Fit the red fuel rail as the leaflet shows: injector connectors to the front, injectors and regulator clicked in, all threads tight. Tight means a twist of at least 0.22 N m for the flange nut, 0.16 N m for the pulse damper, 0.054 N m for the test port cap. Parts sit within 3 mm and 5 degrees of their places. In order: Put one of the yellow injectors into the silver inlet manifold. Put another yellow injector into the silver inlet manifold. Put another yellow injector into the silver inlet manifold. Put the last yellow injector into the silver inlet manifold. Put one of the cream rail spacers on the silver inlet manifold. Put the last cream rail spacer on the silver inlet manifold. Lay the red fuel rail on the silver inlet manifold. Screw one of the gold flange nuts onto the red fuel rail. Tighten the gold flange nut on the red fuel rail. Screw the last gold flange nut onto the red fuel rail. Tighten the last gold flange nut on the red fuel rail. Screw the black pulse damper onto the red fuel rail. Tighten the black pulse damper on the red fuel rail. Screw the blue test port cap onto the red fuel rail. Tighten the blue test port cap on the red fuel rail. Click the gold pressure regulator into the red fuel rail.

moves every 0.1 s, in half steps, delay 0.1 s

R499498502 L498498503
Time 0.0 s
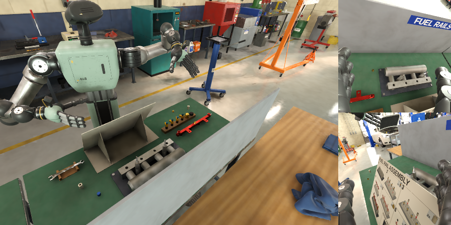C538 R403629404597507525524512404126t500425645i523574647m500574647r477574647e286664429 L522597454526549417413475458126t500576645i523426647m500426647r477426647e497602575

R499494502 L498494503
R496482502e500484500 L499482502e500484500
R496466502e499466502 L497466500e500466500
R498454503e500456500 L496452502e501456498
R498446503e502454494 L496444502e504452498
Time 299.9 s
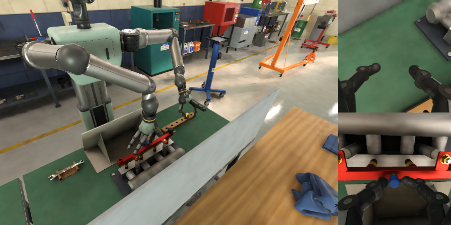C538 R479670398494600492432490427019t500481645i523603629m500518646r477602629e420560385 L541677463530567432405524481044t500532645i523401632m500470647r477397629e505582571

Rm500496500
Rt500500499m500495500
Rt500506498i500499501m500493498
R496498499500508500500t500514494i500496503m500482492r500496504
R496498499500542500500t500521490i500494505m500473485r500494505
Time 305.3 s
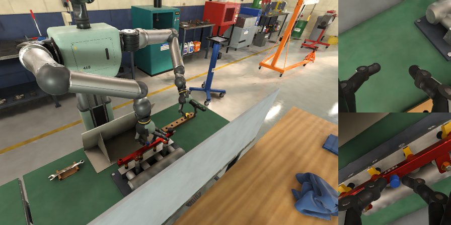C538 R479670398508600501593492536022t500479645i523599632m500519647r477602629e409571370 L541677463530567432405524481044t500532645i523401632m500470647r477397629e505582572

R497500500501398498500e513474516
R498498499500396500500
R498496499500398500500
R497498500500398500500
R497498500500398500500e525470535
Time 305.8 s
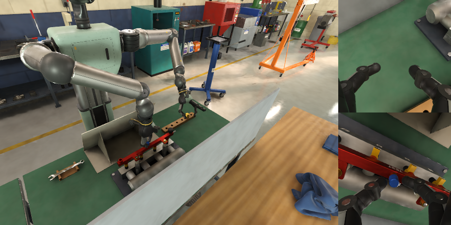C538 R479670398502600507523493597022t500479645i523599632m500519646r477602629e412563374 L541677463530567432405524481044t500532645i523401632m500470647r477397629e505582572

R497498500501396498500
R497498500501398498500e522486531
R497500500500398500500e519506521
R497500500498400499500e517516514
R496502502500398500500e514516512
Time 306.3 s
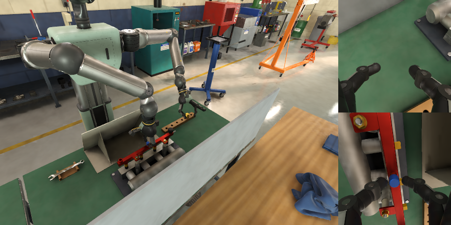C538 R479671398494600504432493573022t500479645i523599632m500519646r477602629e418558382 L541677463530567432405524481044t500532645i523401632m500470647r477397629e505582572

R497500500500398500500e512510514
R496500502500398500500e512508514
R496498502500398500500e510510510
R496500502500398500500e507506507
R497500500500396500500e504498508
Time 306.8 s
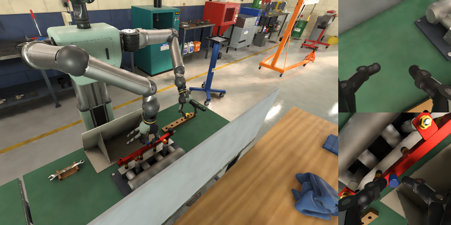C538 R479671398492600497401492486022t500479645i523599632m500519646r477602629e420561384 L541677463530567432405524481044t500532645i523401632m500470647r477397629e505582572

R496498499500396500500e502498504
R494498501500406500500
R496498502500442500500e500494503
R497498500501480498500
hold
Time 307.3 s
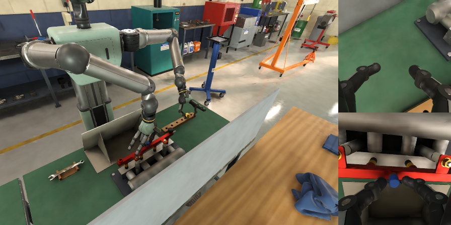C538 R478671398495600492438490422022t500479645i523599632m500519646r477602629e421559385 L541677463530567432405524481044t500532645i523401632m500470647r477397629e505582572

R497498500500500500500
R497498500
Rt500501500i500503497m500499500
R499496502498500499500t500505500m500495500
R499494502
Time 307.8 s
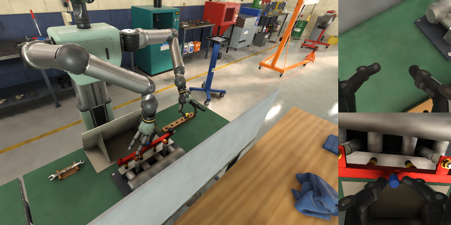C538 R479671398495600492439491422022t500479645i523599632m500518646r477602629e420560385 L541677463530567432405524481044t500532645i523401632m500470647r477397629e505582572

Rt500504500m500495500
Rt500505500m500495500
Rm500500499
Rt500503499m500494498
Rt500511495i500501499m500481491r500497503
R497498500500508500500t500518491i500498501m500470484r500495505
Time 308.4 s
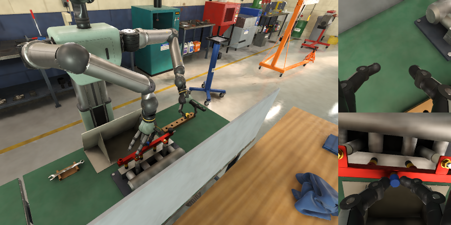C538 R479670398495600491439490422012t500484645i523599633m500514647r477602629e420559385 L541677463530567432405524481044t500532645i523401632m500470647r477397629e505582572

R498498499500542500500t500519490i500495504m500468482r500494505
R498496499498580499500t500519491i500495504r500494505
R497496500498598499500t500519491i500497502r500494505
R498496499500600500500i500498501r500493505
R498496499500600500500i500498501r500493505
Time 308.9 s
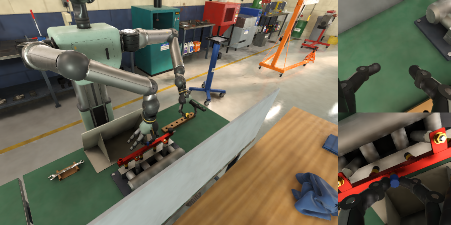C538 R479670398492600495405491471009t500486644i523591639m500513646r477594636e420564383 L541677463530567432405524481044t500532645i523401632m500470647r477397629e505582572

R497496500500600500500i500496502
R496496499500600500500i500495503r500495503e490514486
R496496499500600500500i500495503r500497502e491508489
R496496499500600500500i500495503r500497501e487510484
R497496500500600500500e487508484
